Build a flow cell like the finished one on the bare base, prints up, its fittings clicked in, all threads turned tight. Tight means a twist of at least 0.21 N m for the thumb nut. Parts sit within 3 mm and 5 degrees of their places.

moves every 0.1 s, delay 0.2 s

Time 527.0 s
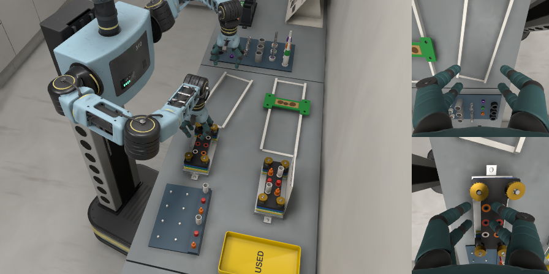C549 R497758484500600501597500477031t518477631i519525631m481523631r481477631e462689418 L525736559500600500403500523067t519541631i519459631m481459631r481541631e487693624

R506500557t501509498
R485499541t501504499
R473501509t500501500r500509499
R470499474t500499500r500503499
R475499448e479492450
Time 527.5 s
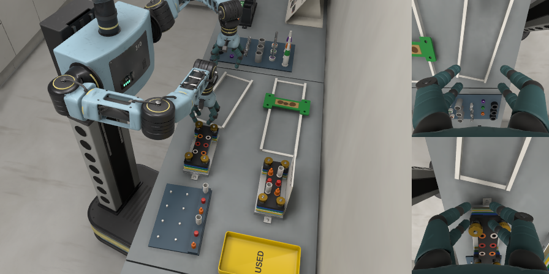C549 R502758505499600499597501477029t518477631i519523631m481522630r481474632e471690436 L526737560500600500403500523067t519541631i519459631m481459631r481541631e487693624

R480500436m500499500
R493500445m500491499
R513501461m500496500
R526499493i500492498
R527500525i500497499
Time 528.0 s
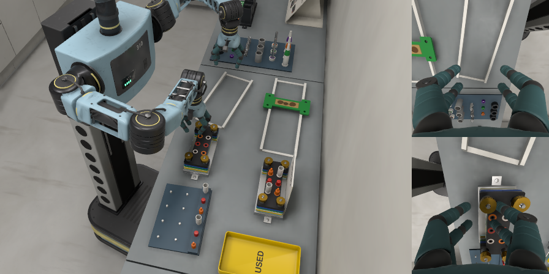C549 R493758488501600501597500477038t518476631i519530632m481525631r481477631e463688419 L526737559500600500403500523067t519541631i519459631m481459631r481541631e487693624

R521500550
R517500562
R506500556t501509499i500504501e519503546
R485499541m500501500r500503500e509497524
R473501509t500501500r500509499
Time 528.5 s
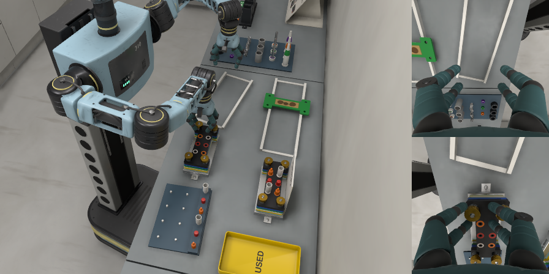C549 R502759495499600499597501477032t518473631i519522630m481523631r481473631e469690429 L525736559500600500403500523067t519541631i519459631m481459631r481541631e487693624

R470500475r500503500
R476499449
R480500437
R493500444m500491498
R513500460i500495499m500496499
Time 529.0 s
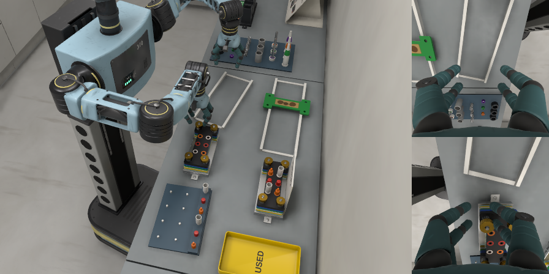C549 R496758499501600500597499477030t518477631i519524631m481531632r481477631e468688428 L526737560500600500403500523067t519541631i519459631m481459631r481541631e487693624

R525499492i500492499
R527500525i500497500e519500531
R521500550
R517500563
R506500557t501509498i500505501
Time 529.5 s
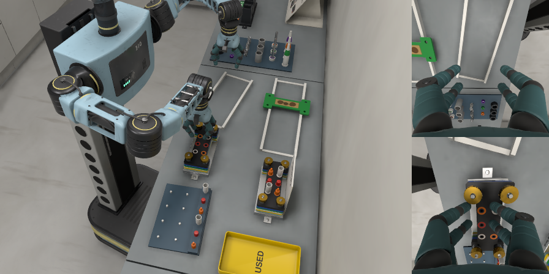C549 R500759486499600500597501477032t518475631i519523631m481524631r481477631e464689421 L526736559500600500403500523067t519541631i519459631m481459631r481541631e487693624

R485500541t501504499i500502500
R473501509t500501500m500503501r500509498
R471500474r500503499
R475499448t500499500e479493450
R480500437e473492447
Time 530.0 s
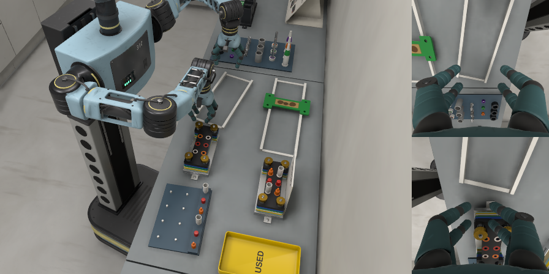C549 R499759506499600499597500477030t519477631i519523631m481523631r481476631e471690435 L526737560500600500403500523067t519541631i519459631m481459631r481541631e487693624

R493500445m500491499
R513500461m500496499
R525499493i500492499m500499500
R527500525i500497500
R521500550i500499500
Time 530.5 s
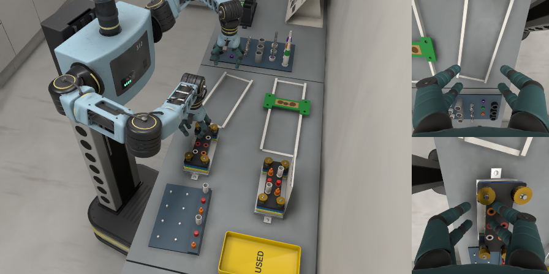C549 R495759485500600501597500477033t519476631i519526631m481523631r481477631e462687417 L526736559500600500403500523067t519541631i519459631m481459631r481541631e487693624

R517499562
R506500557t501509499i500505501e519502546
R485500542t500504500
R474501510t500501500i500501500r500508499
R471500475r500503500
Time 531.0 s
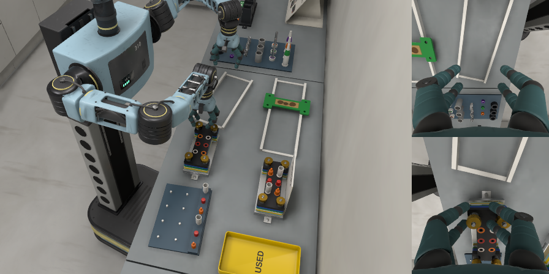C549 R502759500499600500597501477030t519476631i519523631m481521631r481470632e470690433 L525736559500600500403500523067t519541631i519459631m481459631r481541631e487693624

R483499454501496499500r500501500
R498499452501489500500
R506500463500483500500m500492498
R508500481499478500500
R506500494499476500500m500498500e500497499
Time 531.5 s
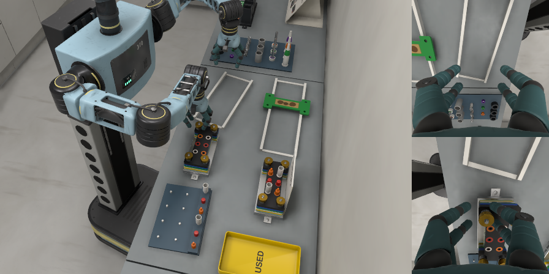C549 R496759495501600501598499482030t519477631i519523631m481527632r481477631e467689425 L526737560500600500403500523067t519541631i519459631m481459631r481541631e487693624

R504499500499475500500e502497503
R503499500500480500500e501497502
R501499499500488500500
hold
hold
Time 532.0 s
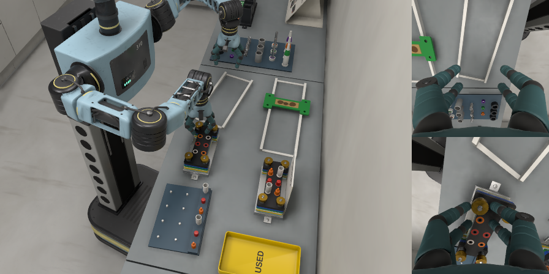C549 R499759490500600500599500514031t519477631i519524631m481523631r481477631e466688423 L526737560500600500403500523067t519541631i519459631m481459631r481541631e487693624

hold
Rt500501500i500499500m500498500r500501500
Rt500512500i500488500m500488500r500512500
hold
Rt500499500i500490500m500494500r500505500
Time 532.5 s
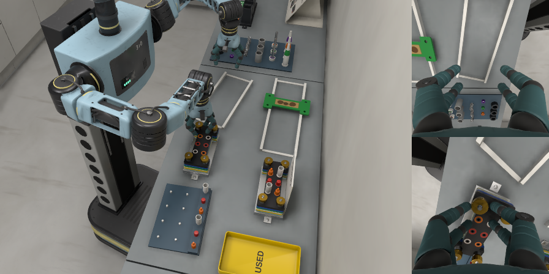C549 R499759490500600500598500519030t519477631i519524631m481523631r481477631e466688423 L526737559500600500403500523067t519541631i519459631m481459631r481541631e487693624

Rt500503498i500496498m500498499r500501499
R499501500t500519493i500475489m500480490r500520491
Rt500532484i500460475m500464475r500536476
Rt500538477i500452463m500460466r500540466
Rt500536478m500465470r500535470
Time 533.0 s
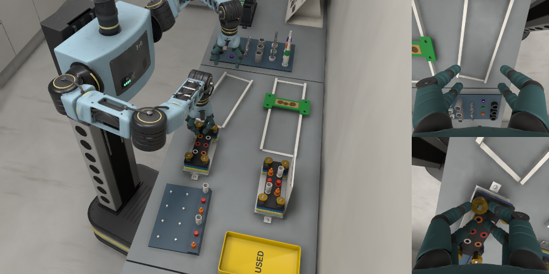C549 R499759490500600500598500519022t519480632i519519632m481509629r481490629e466688423 L526737559500600500403500523067t519541631i519459631m481459631r481541631e487693624

R498499501500505500500t500535479
R497499501500512500500
R496499501500519500500
R495499502500522500500
R495499502500524500500
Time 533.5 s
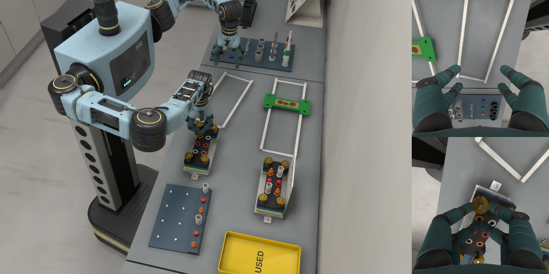C549 R499759490500600500599500514019t518483631i519518631m481504627r481495627e466688423 L526736559500600500403500523067t519541631i519459631m481459631r481541631e487693624

R496499503501524500500
R500499501500495500500
Rt502533480
hold
hold
